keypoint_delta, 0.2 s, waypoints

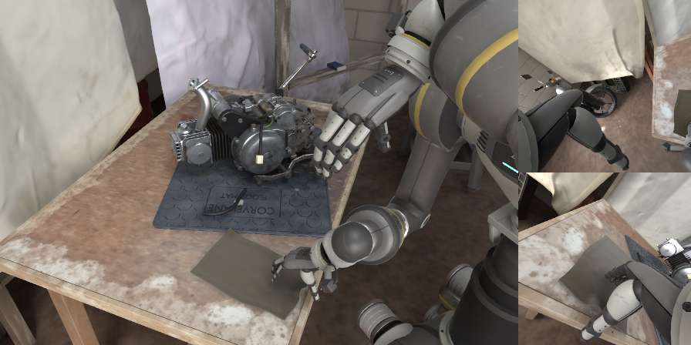R 78 712 566, -1 100 0, -86 -1 52, 81, tips 13 -10 103, 17 89 104, 3 90 105, -11 89 102, -23 85 87. L 117 282 430, 0 100 0, 92 0 40, 81, tips 13 10 103, 18 -89 104, 3 -90 105, -11 -90 102, -24 -88 86. Camera 739, 0 59 81, 100 0 0

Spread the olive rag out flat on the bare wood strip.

R496479504498499499499499500t500500500i500500500m500500500r500500500l500501499 L500500500500500499500500499
